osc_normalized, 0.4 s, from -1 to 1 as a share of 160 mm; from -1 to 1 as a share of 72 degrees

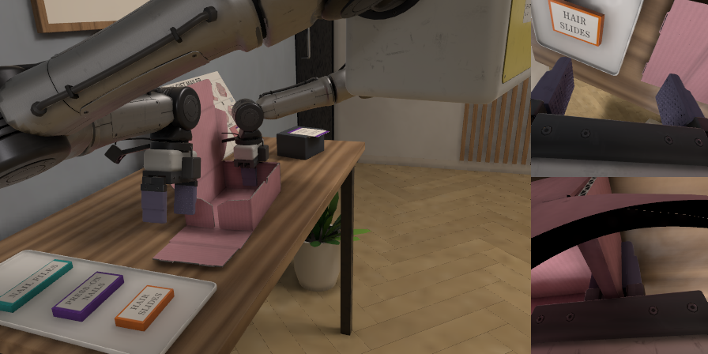R 540 -167 808, 1 0 -100, 39 -92 0, 9. L 379 220 905, -11 27 -96, 37 -88 -29, 94. Base. Camera -195 646 1207, 61 -72 -34, -78 -63 -5

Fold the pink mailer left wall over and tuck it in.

[-0.004, 0.000, 0.000, -0.001, 0.004, 0.001, 1.00, -0.074, 0.173, -0.464, 0.000, 0.000, 0.000, -0.99, 0.000, 0.000, 0.000]
